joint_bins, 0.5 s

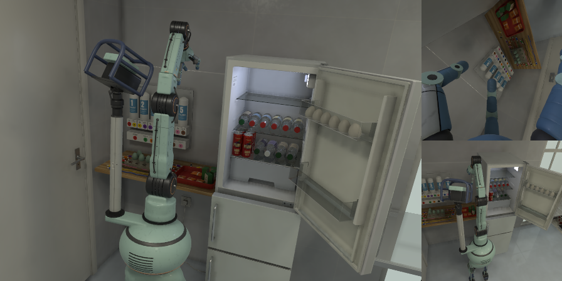R joints -2 -8 36 2 106 -114, 326 17 765, 66 6 -75, -36 90 -25, 100, tips 0 -54 146, 97 56 127, -7 4 147. Torso joints 317. Base. Camera -1240 -518 925, 92 22 -31, 26 -96 7

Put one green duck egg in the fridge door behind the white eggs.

132 128 128 131 128 126 180 128 128 128 128 128 128 128 128 128 128 153 189 159
